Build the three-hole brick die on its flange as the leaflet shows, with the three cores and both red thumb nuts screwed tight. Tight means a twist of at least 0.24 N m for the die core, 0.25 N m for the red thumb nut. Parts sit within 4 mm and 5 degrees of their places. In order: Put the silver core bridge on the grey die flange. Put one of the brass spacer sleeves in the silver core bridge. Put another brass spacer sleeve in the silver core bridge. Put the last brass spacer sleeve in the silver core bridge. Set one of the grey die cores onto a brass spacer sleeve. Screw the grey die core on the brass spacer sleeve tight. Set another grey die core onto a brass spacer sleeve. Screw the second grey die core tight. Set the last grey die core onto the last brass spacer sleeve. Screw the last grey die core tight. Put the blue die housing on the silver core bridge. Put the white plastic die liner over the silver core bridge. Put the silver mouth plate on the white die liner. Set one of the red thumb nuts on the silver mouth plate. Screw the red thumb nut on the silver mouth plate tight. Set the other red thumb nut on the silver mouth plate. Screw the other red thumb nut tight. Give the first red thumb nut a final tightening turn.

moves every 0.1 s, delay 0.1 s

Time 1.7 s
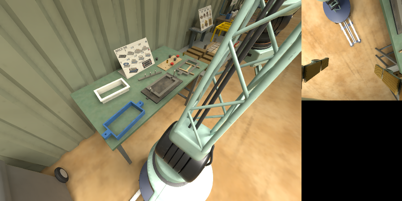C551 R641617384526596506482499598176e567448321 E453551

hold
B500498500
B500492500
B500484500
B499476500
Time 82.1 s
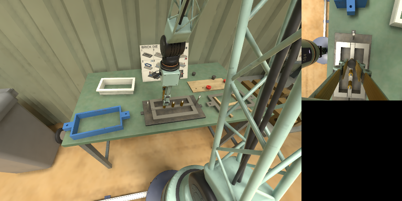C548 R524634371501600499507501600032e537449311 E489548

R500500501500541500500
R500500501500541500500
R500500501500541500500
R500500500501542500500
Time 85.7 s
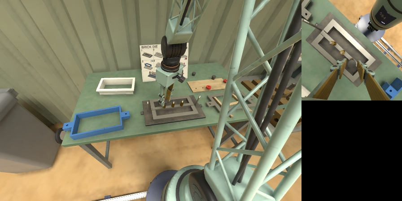C548 R524634371500600501440501420046e538449310 E489548

R500500500500461500500
R500500500500460500500
R500500500499459500500
R500500500499459500500
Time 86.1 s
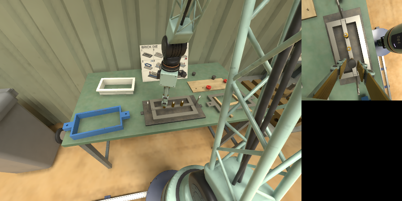C548 R524634371499600501495501400046e538449310 E489548

R500501501500459500500
R501500500500459500500
R500500500500459500500
R500500500500460500500
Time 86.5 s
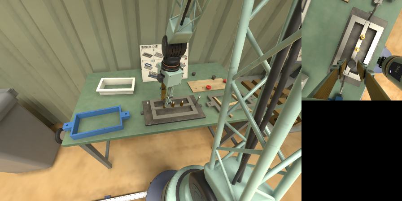C548 R524634371499600499554500416046e538449311 E489548

R500500500500459500500
R500500500500459500500
R500500500500460500500
R500500500500460500500
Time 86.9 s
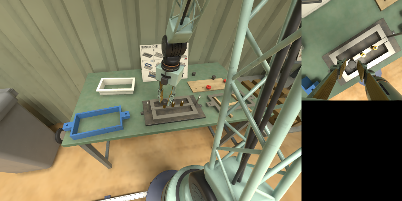C548 R524634371499600499592500462046e538449311 E489548

R500500500500459500500
R500500500500459500500
R500500500500459500500
R500500500500459500500
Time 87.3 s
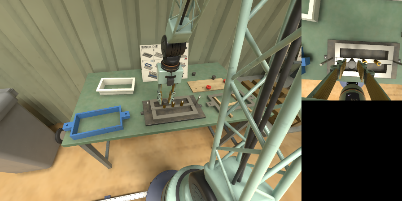C548 R524634371500600499598500522046e538449311 E489548

R500500500500459500500
R500500500500460500500
R500500500500459500500
R500500500500459500500
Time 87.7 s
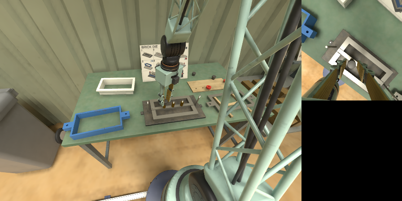C548 R524634371500600499567501574046e537449311 E489548

R500500500500460500500
R500500500500459500500
R500500500500459500500
R500500500500459500500
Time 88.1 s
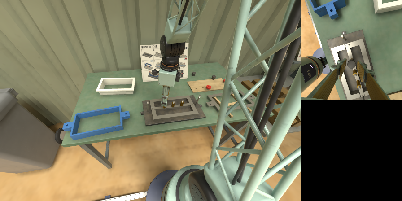C548 R524634371501600499511501599046e537449311 E489548

R500500500500459500500
R500500500500459500500
R500500500500460500500
R500499500500460500500
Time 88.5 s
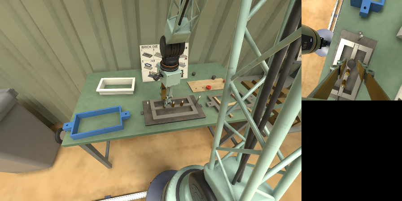C548 R524634371501600500452501588046e537449311 E489548

R500500500500459500500
R500500500500459500500
R500500500500459501500
R500500500500460501500
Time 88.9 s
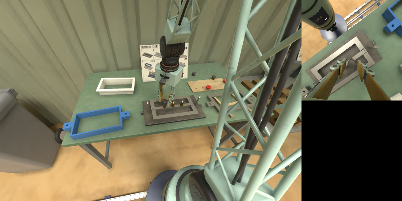C548 R524634371501600500410501544046e537449310 E489548

R500500500500462500475
R500500500500473500500
hold
R500500500500511500500
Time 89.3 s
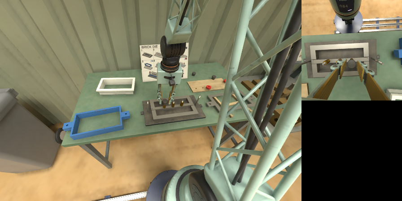C548 R524634371500600501400500499034e538449310 E489548

R500500500500529500500
R500500500500538500500
R500501500500540500500
R500501500500541500500
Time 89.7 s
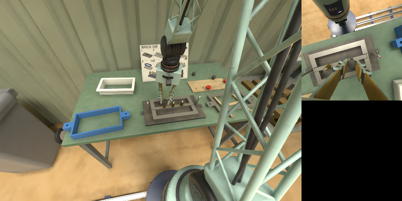C548 R524634371501600501408500539032e537449310 E489548

R500501500500541500500
R500501500500541500500
R500501500500541500500
R500501500500541500500
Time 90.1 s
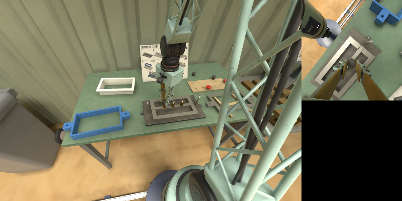C548 R524634371501600500448500585032e537449310 E489548

R500501500500541500500
R500501500500541500500
R500501500500541500500
R500501500500541500500
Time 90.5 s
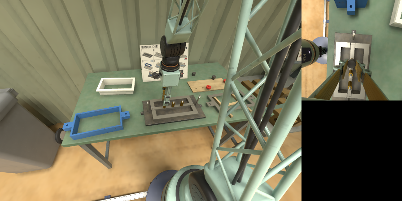C548 R524634371501600500507500600032e537449311 E489548

R500501501500541500500
R500501501500542500500
R500501501500542500500
R500501500500541500500
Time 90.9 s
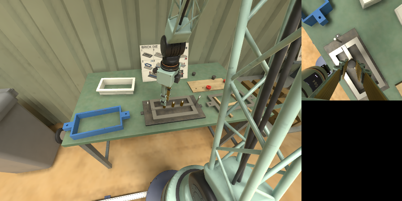C548 R524634371501600499563501577032e537449311 E489548

R500501500500541500500
R500501500500541500500
R500501500500541500500
R500501500500541500500
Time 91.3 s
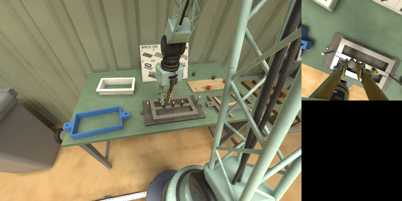C548 R524634371500600499596500527032e538449311 E489548

R500501501500541500500
R500501501500541500500
R500501501500541500500
R500501500500541500500
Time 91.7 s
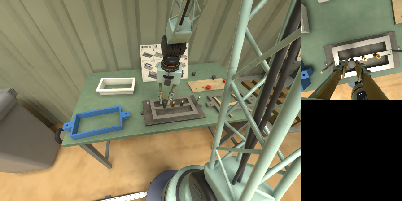C548 R524634371500600499594500466032e538449311 E489548

R500501500500541500500
R500501500500541500500
R500501501500542500500
R500501501500542500500
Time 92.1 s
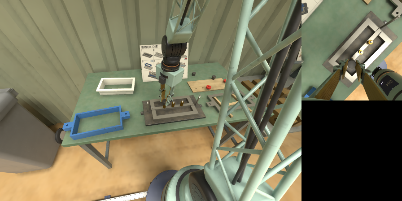C548 R524634371499600500557500418032e538449311 E489548

R500501501500541500500
R500501500501541500500
R500501500501541500500
R500501501500540500500
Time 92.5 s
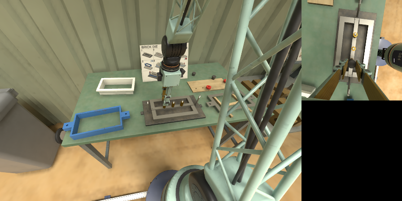C548 R524634371499600501498501400032e538449310 E489548

R500501501500539501500
R500501500501539501500
R500501500501539500500
R500501501500539500500
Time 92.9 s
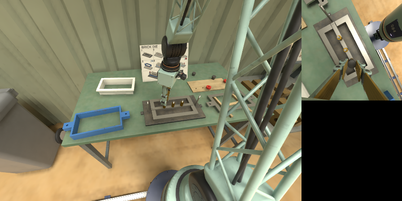C548 R524634371499600501443500418032e538449310 E489548

R500501501500540500500
R500501500500531500500
R500501500500515500500
hold
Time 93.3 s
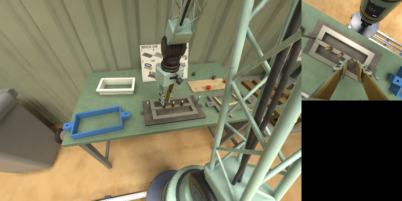C548 R524634371500600501411500455032e538449310 E489548

hold
R500501500500499500514
R500501500500496500500
R500501500500482500500
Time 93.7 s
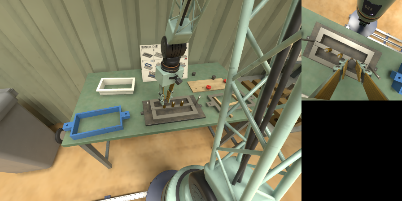C548 R524635371500600501411501455032e538449310 E489548

R500501500500468500500
R500500500500461500500
R500500500500460500500
R500500500500460500500
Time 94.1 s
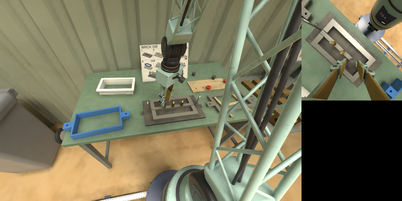C548 R524635371499600501440501420046e538449310 E489548

R500500500500460500500
R500500500500460500500
R500500500500459500500
R500500500500460500500
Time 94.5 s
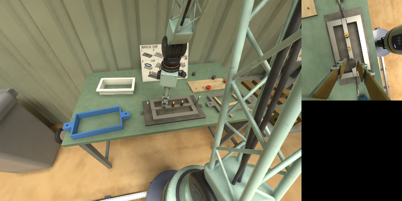C548 R524635371499600501496501400046e538449311 E489548

R500500500500460500500
R500500500500460500500
R500500500500460500500
R500500500500460500500
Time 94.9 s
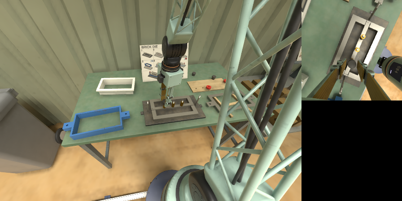C548 R524635371499600500554501416046e538449311 E489548

R500500500500460500500
R500500500500460500500
R500500501500460500500
R500500501500460499500
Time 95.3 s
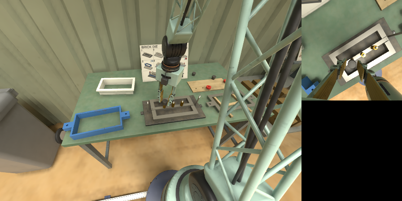C548 R524635371499600499592501462046e538449311 E489548

R500500500500460499500
R500500499500460500500
R501500500500463500475
R500500500500478500500
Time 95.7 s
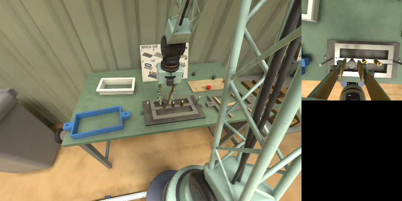C548 R524635371500600499598500520046e537450312 E489548

R500500500500496500500
R500500500500517500500
R500500500500533500500
R500500500500541500500
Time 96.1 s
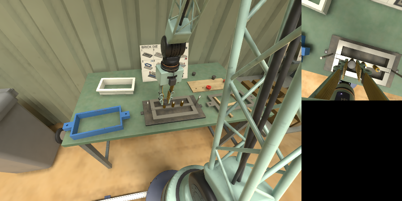C548 R524635371500600499599500517032e538450312 E489548

R500500500500543500500
R500500500500543500500
R500500500500542500500
R500500500500541500500
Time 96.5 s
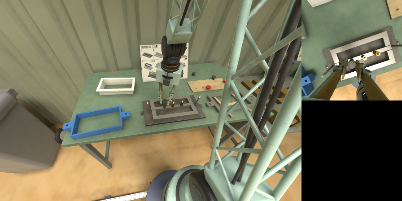C548 R524635371499600499589500455032e538449311 E489548

R499500500500541500500
R499500500500541500500
R499500500500540500500
R499500500500540500500
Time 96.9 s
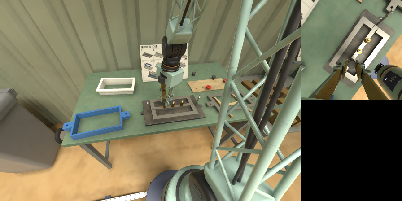C548 R524635371499600500547500412032e538449311 E489548

R499500500500540501500
R499500500500540501500
R500500501500540500500
R500500501500541500500
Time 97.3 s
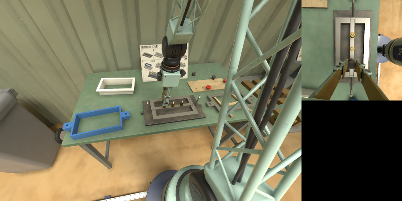C548 R524635371499600500489500401032e538449311 E489548

R500500501500541500500
R500500501501538501500
R499500500501533500500
R500500500500529500500
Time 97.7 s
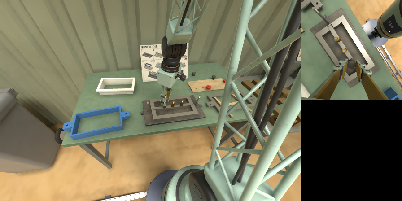C548 R524635371499600501437500422033e538449311 E489548

R500500500500525500500
R500500500500521500500
R500500500500517500500
R500500500500512500500
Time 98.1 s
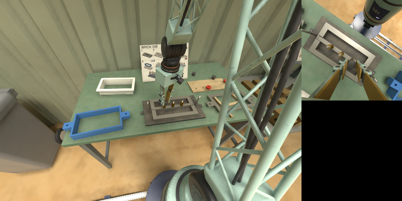C548 R524635371500600501415500448032e538449310 E489548

hold
R500500501500502500500
hold
hold
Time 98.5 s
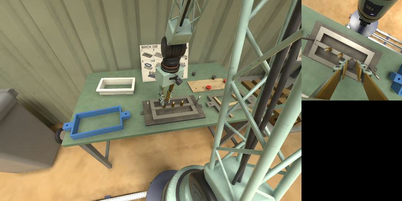C548 R524635371500600501411500454032e537449311 E489548

R501500500500501500518
hold
hold
R500497500
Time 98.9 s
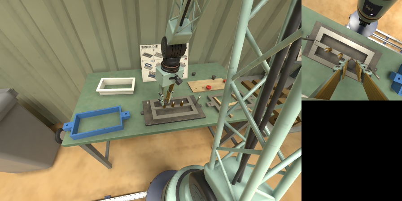C548 R524635371500600501411500454041e538449311 E489548

R501486501501498500500
R504476503501496500514
R517476512503491499500
R531485524506486498500
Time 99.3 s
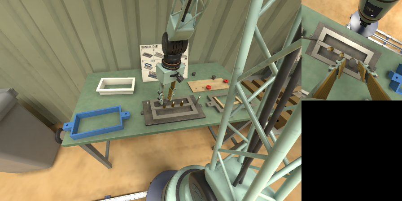C548 R526628372500600502413501451064e540446303 E489548

R541494531508484497500
R544500533509485497500
R545503534509485496500
R546503534510485494500
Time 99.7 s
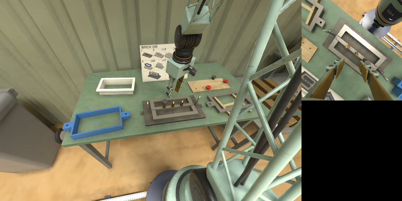C548 R542626385500599513426508433064e548447305 E489548

R546502535510486493500
R546502535509486493500
R546502535507486493500
R546503534506486492500
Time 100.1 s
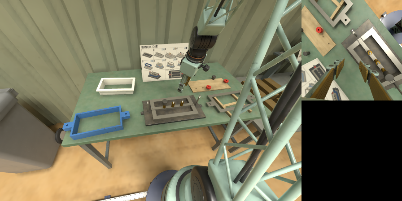C548 R561627400501597524444521420064e556449311 E489548

R546503535505487492500
R547503535505487491500
R547503535503487491500
R546503535502486491500
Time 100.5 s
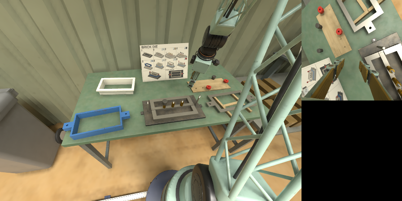C548 R580628414504595530464529412064e564453321 E489548

R546503535501486492500
R546504535499487492500
R547504534497487493500
R546504534496487494500
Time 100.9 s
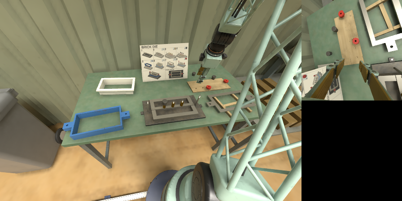C548 R599629429506596529486529406064e574460331 E489548

R547503533495486495500
R546504533493486496500
R546504532492486497500
R546504532491486498500
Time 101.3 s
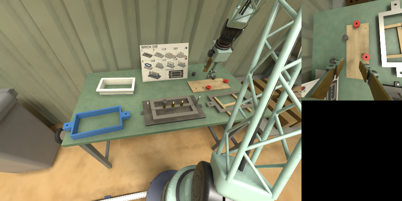C548 R618630443505598520507519402064e585471345 E489548

R546505531491487499500
R543508530491487500500
R538513526492488501500
R531519521494491500500
